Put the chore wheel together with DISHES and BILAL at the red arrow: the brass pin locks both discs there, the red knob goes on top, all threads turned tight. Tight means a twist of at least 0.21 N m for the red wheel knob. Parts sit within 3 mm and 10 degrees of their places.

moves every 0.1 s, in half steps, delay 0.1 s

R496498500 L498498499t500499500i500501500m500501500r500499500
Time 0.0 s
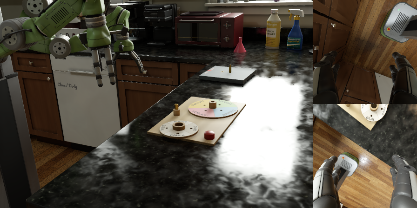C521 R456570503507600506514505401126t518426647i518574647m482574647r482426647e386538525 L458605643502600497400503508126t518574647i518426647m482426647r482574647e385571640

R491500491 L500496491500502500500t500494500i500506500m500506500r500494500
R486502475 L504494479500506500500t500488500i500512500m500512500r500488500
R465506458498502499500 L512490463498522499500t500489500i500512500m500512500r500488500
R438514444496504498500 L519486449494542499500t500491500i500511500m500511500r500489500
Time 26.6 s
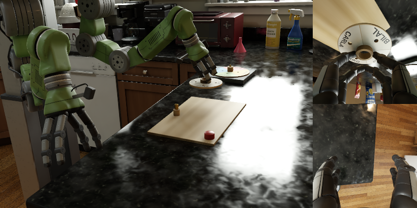C521 R447593421518593467463476410126t518426647i518574647m482574647r482426647e405582495 L548595571543590510475501597035t518524646i518473646m482494641r482506641e462580592

L548498605501510498500t500481493i500528490m500506497r500494497
L547498602501508498500
L547498602501508498500
L547498602500510500500
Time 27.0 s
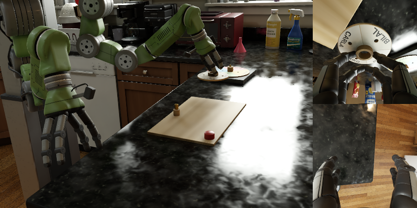C521 R447593421518593467463476410126t518426647i518574647m482574647r482426647e405582495 L558594590544589508481501598035t518524646i518473646m482494641r482506641e466581597

L548498605500510500500
L548498605501510498500e537486539
L546498604501508498500e538482539
L547496602501508498500e542480541
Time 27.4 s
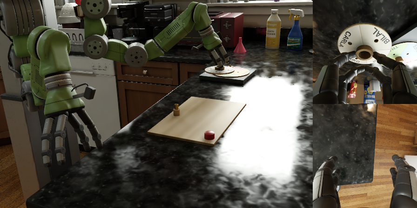C521 R447593421518593467463476410126t518426647i518574647m482574647r482426647e405582495 L568595612544589504489501599035t518524646i518473646m482494641r482506641e473579605

L547498602501508498500e543478544
L547498602501506498500
L546498599501504498500
L545500597
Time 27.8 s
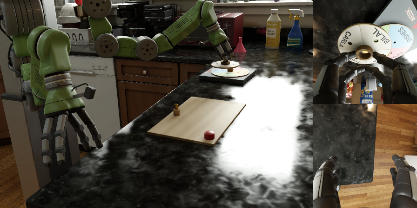C521 R447593421518593467463476410126t518426647i518574647m482574647r482426647e405582495 L579595634545589502494501600035t518524646i518473646m482494641r482506641e483573615

L538506584501502498500
L527512563
L516514539
L508512520
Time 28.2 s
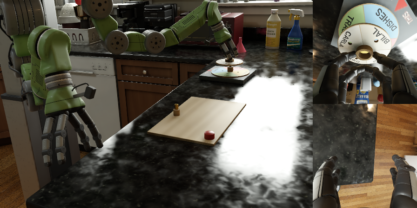C521 R447593422518593467463476410126t518426647i518574647m482574647r482426647e405582495 L587597651545589501496501600035t518524646i518473646m482494641r482506641e491568624

L504506506
Lt500484495i500525492m500503499r500497499
Lt500489497i500517495m500496501r500504501
Lt500491497i499515496m500493502r500506502
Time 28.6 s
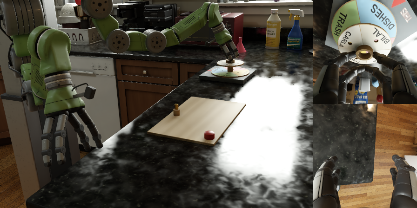C521 R447593421518593467463476410126t518426647i518574647m482574647r482426647e405582496 L588598653545589501496501600035t518525647i518473646m482493642r482507642e492568626

Lt500490498
Lt500489497i499516496m500498501r500502501
Lt500487496i499518495m500502499r500498499
Lm500503499
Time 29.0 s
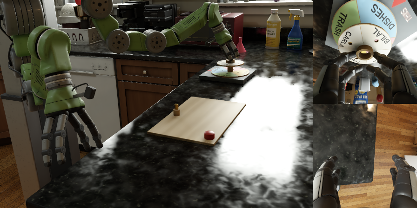C521 R447593422518593467463476410126t518426647i518574647m482574647r482426647e405582496 L588598653545589501496501600036t518525647i518473646m482490642r482510642e492568626

Li499518495
Li499518495r500499500
hold
L495496497
hold
Lt500488497i499517496m500499501r500501501
hold
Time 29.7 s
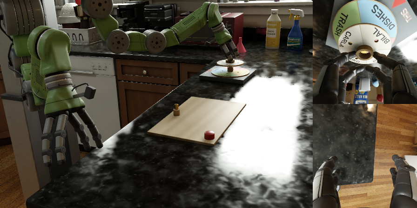C521 R447593421518593467463476410126t518426647i518574647m482574647r482426647e405582496 L588598652545589501496501600036t518525647i518473647m482490643r482510643e491568625

hold
L499508497502496501500i499516495r500501500
L499518497502494501500t500489497i499516496m500499500
L499524497502496501500t500490497i499515496m500498500r500502500
L498526499502496501500i499515496
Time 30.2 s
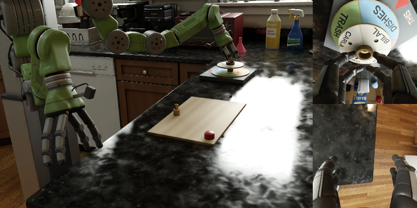C521 R447593421518593467463476410126t518426647i518574647m482574647r482426647e405582496 L588601652545589503493500600036t518525647i518473647m482490643r482511643e491569625

L497528501i499514496
L496524500i499515496
L496516500t500489497i499516496m500501500r500499500
L498512499i499516496
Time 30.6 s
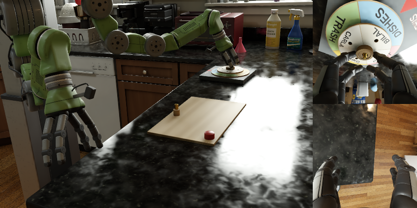C521 R447593422518593467463476410126t518426647i518574647m482574647r482426647e405582496 L588607652544590504492499600036t518525647i518473647m482488643r482512643e490572624

Li499517496
Lt500488496i499518495m500502499r500498499
Lt500486495i499520494m500504498r500496498
Lt500484495i499522493m500506498r500494498
Lt500482494i499524492m500507497r500493497
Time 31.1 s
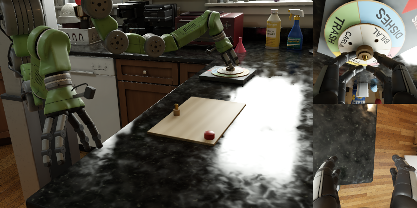C521 R447593421518593467463476410126t518426647i518574647m482574647r482426647e405582496 L588608652544590504492499600036t518525647i518473647m482491642r482510642e490572624

Lt500481493i499527490m500507497r500493497
Lt500479492i499528489m500508496r500492496
Lt500480493i499527490m500506497r500494497
Lt500485495i499521494m500504498r500496498
Lt500495499i500507499m500501500r500499500
L497498501t500501500i500499500m500499500r500501500
Lt500501500i500499500m500499500r500501500
Lt500502500i500498500m500498500r500502500
Lt500502500i500498500m500498500r500502500
L498498499500500500500t500505500i500495500m500491502r500509502
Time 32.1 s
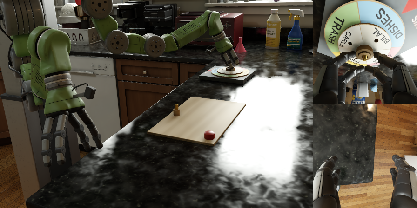C521 R447593421518593467463476410126t518426647i518574647m482574647r482426647e405582495 L588608652544590504492499600040t518527647i518471647m482492641r482508641e490572624

Lt500510500i500488500m500479504r500521504
Lt500507499i500487500m500478504r500522504
Lt500503500i500488500m500483503r500517503
Lt500499500i500492500m500491502r500509502
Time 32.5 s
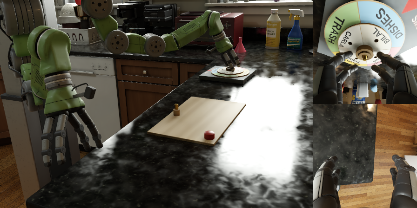C521 R447593421518593467463476410126t518426647i518574647m482574647r482426647e405582496 L588608652544590504492499600059t518536647i518461646m482472645r482528645e490572624

Lt500499500i500495500m500495501r500505501
L496486500
L496468498i500499500
L493442492i500505500
